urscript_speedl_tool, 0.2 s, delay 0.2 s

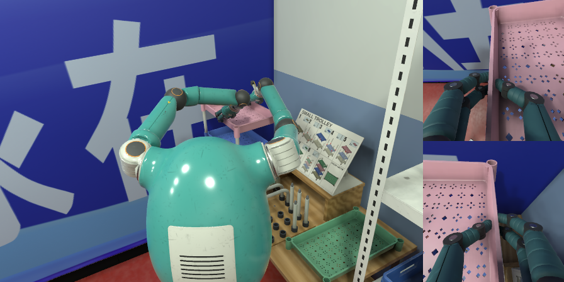R 159 633 1558, -23 66 71, 92 -10 39, 0, tips 0 -9 142, 12 10 144, -12 4 145. L -7 630 1391, -40 66 63, 90 16 40, 0, tips 0 9 142, 12 -11 144, -12 -3 145. Base. Camera 1660, -5 48 88, 99 10 0

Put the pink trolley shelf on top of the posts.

speedl(in_tool([0.008, 0.003, -0.008, 0.00, 0.00, 0.00]), a=5) # right
rq_move(255) # right
set_thumb([0.000, -0.066, 0.050]) # right
set_index([0.000, 0.056, 0.039]) # right
set_middle([0.000, 0.069, 0.062]) # right
speedl(in_tool([0.011, 0.000, -0.003, 0.00, 0.00, 0.00]), a=5) # left
rq_move(255) # left
set_thumb([0.000, 0.067, 0.056]) # left
set_index([0.000, -0.062, 0.044]) # left
set_middle([0.000, -0.063, 0.054]) # left
set_base([0.000, 0.000, 0.00])
